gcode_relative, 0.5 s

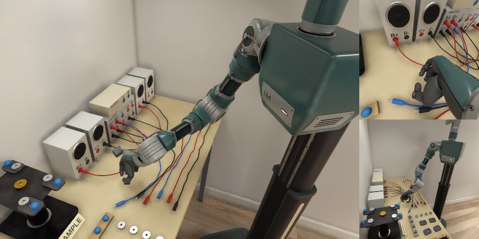R 505 -164 53, 36 21 -91, 20 -97 -15, 9, tips 17 30 106, 18 65 108, 6 43 74, -10 40 66, -22 39 60. Base. Camera 475 440 776, -22 -77 -60, -97 25 4

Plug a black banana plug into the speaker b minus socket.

G91 G1 X-66.3 Y32.1 Z-26.6 A-7.4 B-1.9 C20.2 S9.1
